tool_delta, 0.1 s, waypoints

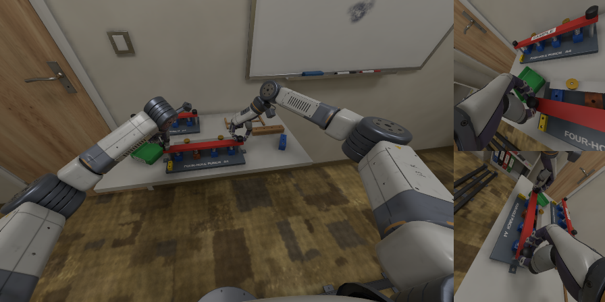R 58 426 534, 0 100 0, -100 0 4, 19, tips 24 29 124, 25 64 126, 5 62 125, -10 42 58, -22 41 53. L -255 425 482, 0 100 0, 75 0 -67, 19, tips 11 -29 124, 24 -62 126, 6 -63 125, -10 -41 63, -21 -40 57. Base. Head -9 44. Camera 517, 0 69 72, 100 0 0

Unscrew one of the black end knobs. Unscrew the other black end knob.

R500500498500500454486t494519494i498489496m501491496r500499503l500499502 L501501500500500455485t503479494i498513496m500507498r500500497l501499498 B500500500
